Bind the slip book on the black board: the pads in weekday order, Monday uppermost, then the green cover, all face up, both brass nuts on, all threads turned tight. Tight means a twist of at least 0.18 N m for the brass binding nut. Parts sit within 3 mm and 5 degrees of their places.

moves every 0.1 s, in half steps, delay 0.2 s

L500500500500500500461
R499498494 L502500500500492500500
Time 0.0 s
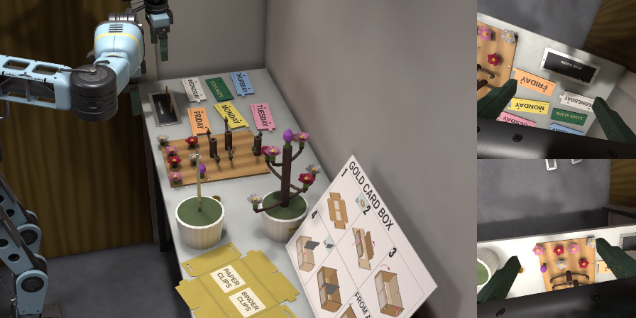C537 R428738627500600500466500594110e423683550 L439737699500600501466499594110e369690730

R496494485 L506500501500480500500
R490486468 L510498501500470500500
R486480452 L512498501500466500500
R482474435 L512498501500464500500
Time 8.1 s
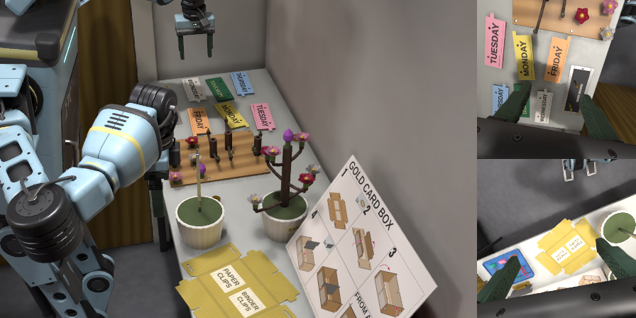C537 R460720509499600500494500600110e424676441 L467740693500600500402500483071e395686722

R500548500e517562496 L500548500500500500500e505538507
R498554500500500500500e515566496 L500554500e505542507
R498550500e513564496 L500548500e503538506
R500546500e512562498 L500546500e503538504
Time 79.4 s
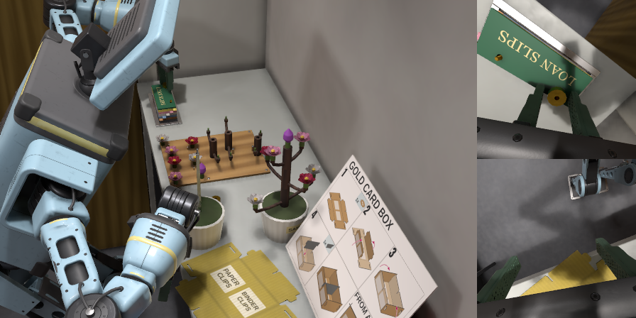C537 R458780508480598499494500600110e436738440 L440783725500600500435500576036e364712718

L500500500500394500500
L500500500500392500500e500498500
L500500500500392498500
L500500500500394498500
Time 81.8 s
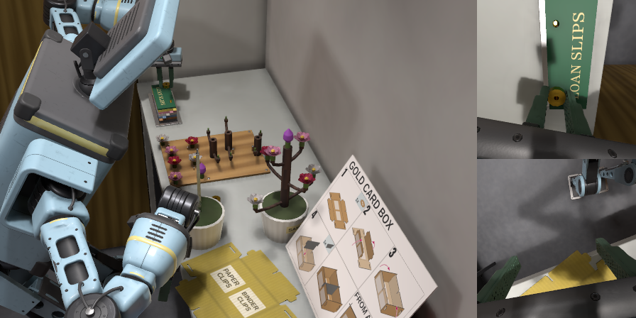C537 R458780508480598499494500600110e436738440 L440783725500600500401500510023e365711718

L500500500502608500500e498504500
L500500502502606500500
L500500502502606500500
L500500500502606500500e498508502
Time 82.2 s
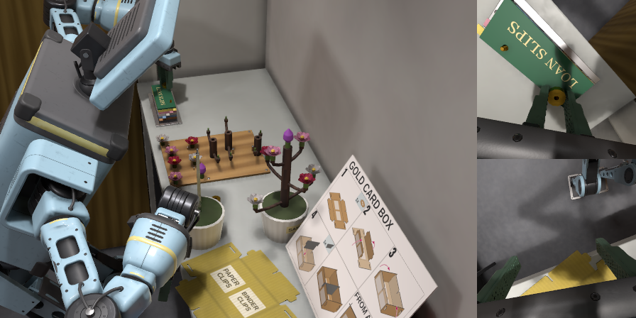C537 R458780508480598499494500600110e436738440 L440783725500600500437500578023e364712718

L502500500502606500500
L502500500500606500500
L500500500502606500500
L500500500502606498500e496504498
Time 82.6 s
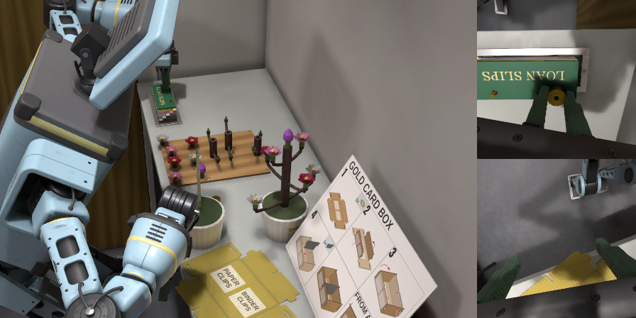C537 R458780508480598499494500600110e436738440 L440783725500600500510500599023e364713718

L500500500500608498500
L500500500500608500500
L500500500500606500500e498508502
L500500500500606500500
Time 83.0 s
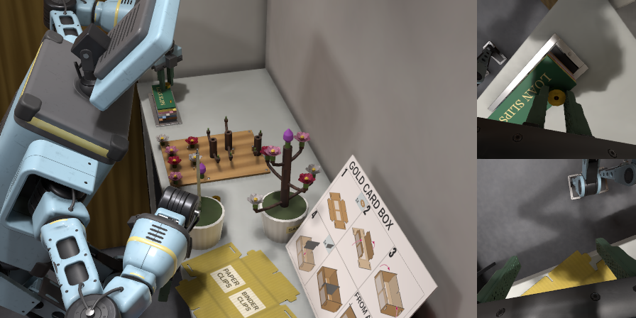C537 R458780508480598499494500600110e436738440 L440783725500600500578500563023e364713718

L500500500500606498500
L500500500500606500500
L500500500500606500500e498506500
L500500500500606500500
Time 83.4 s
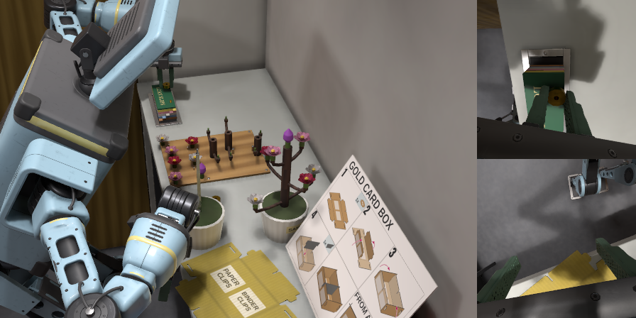C537 R458780508480598499494500600110e436738440 L440783725500600500599500489023e364714718

L500500500500606498500
L500500500500606500500e496504500
L500500498500600500500
L500500500500564500500
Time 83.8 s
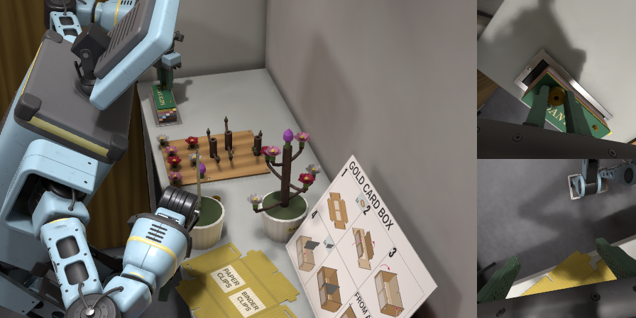C537 R458780508480598499494500600110e436738440 L440783725500600500563500422023e364714718

hold
L500500500
L500500500500500500500
hold
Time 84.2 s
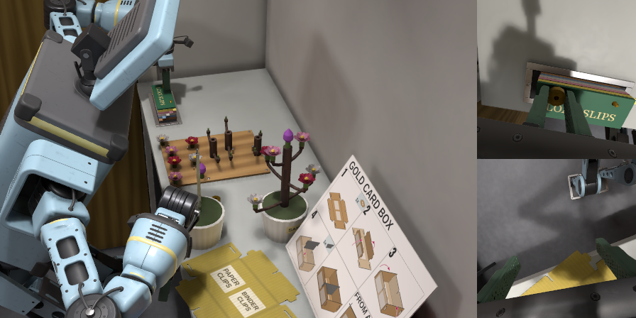C537 R458780508480598499494500600110e436738440 L440783725500600500520500402023e364715718

L500500500500500500513
hold
hold
hold
L500500500500492500500
